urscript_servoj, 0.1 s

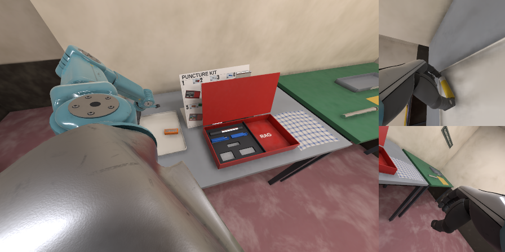R joints 57 62 -64 121 -160 57 -116, 540 -251 174, 34 3 -94, 94 9 34, 37, tips 15 21 124, 21 73 125, 4 73 125. L joints 82 97 -127 86 -118 75 -73, 98 686 21, -45 -16 -88, 34 -94 0, 40, tips 15 -10 125, 15 -87 126, 7 -43 71. Torso joints 328. Base. Head 57 49. Camera 103 65 581, 36 55 -75, 84 -54 0
servoj([0.9888, 1.0790, -1.1246, 2.1042, -2.7840, 0.9887, -2.0169]) # right
rq_move(157) # right
set_thumb([0.015, 0.021, 0.124]) # right
set_index([0.021, 0.073, 0.125]) # right
set_middle([0.004, 0.073, 0.125]) # right
servoj([1.4387, 1.6873, -2.2250, 1.5049, -2.0675, 1.3003, -1.2752]) # left
rq_move(148) # left
set_thumb([0.015, -0.010, 0.125]) # left
set_index([0.015, -0.087, 0.126]) # left
set_middle([0.007, -0.043, 0.071]) # left
set_torso([0.328])
set_base([0.000, 0.000, 0.0000])
set_head([0.9945, 0.8532])

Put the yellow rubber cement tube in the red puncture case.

servoj([0.9883, 1.0800, -1.1244, 2.1046, -2.7841, 0.9879, -2.0166]) # right
rq_move(156) # right
servoj([1.3786, 1.7405, -2.0999, 1.5570, -2.0859, 1.3583, -1.3044]) # left
rq_move(188) # left
set_thumb([0.016, -0.030, 0.122]) # left
set_index([0.016, -0.065, 0.124]) # left
set_middle([0.007, -0.043, 0.068]) # left
set_base([0.000, 0.000, 0.0002])
set_head([0.9926, 0.8531])
